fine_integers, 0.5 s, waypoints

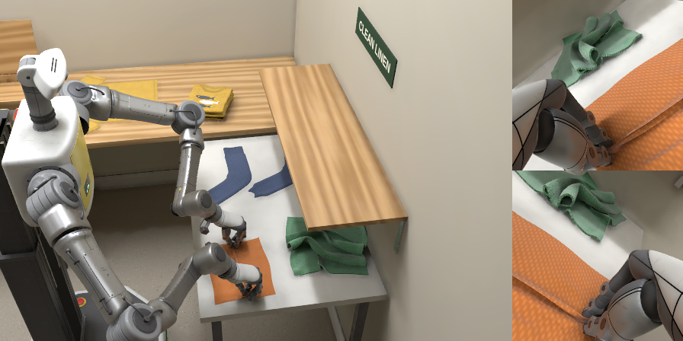R 582 -247 777, 1 0 -100, 100 5 1, 0, tips 17 40 135, 26 52 135, 6 54 135, -11 52 132. L 565 -42 778, 2 0 -100, -100 -6 -2, 0, tips 16 -39 136, 25 -52 135, 7 -53 137, -11 -51 132. Base. Camera 443 -1324 2194, 12 76 -64, 99 -15 0
58212,-24735,77717,21589,22723,200,0,1663,3957,13529,2554,5192,13492,642,5411,13537,-1110,5161,13174,56494,-4210,77754,-22733,21504,-195,0,1641,-3853,13581,2506,-5221,13495,706,-5316,13656,-1103,-5144,13152,0,0,0

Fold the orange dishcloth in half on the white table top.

58014,-24705,82317,21748,22360,395,0,1945,6396,12632,2149,3968,13028,597,4798,13210,-1111,5153,13174,56890,-4270,82354,-22486,21647,-359,0,1941,-6601,12581,2199,-4226,13097,598,-4463,13240,-1104,-5161,13150,-31,-8,0
